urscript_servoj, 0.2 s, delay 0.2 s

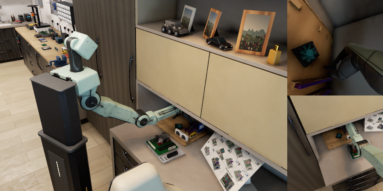R joints 26 48 47 27 -52 -85, 849 -309 64, 36 -45 -82, 78 63 0, 7, tips 19 37 148, 21 73 149, 8 53 78, -13 50 70. Torso joints 552. Base. Camera -702 -895 1148, 73 49 -47, 56 -83 1
servoj([0.4582, 0.8342, 0.8206, 0.4642, -0.9111, -1.4919])
rq_move(240)
set_thumb([0.019, 0.037, 0.148])
set_index([0.021, 0.073, 0.149])
set_middle([0.008, 0.053, 0.078])
set_ring([-0.013, 0.050, 0.070])
set_torso([0.552])
set_base([0.000, 0.000, 0.0000])

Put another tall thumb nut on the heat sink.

servoj([0.4966, 0.7699, 0.9914, 0.5571, -1.0087, -1.5127])
rq_move(255)
set_thumb([0.022, 0.052, 0.143])
set_index([0.024, 0.059, 0.144])
set_middle([0.008, 0.054, 0.076])
set_ring([-0.013, 0.052, 0.068])
set_base([0.000, 0.000, -0.0002])
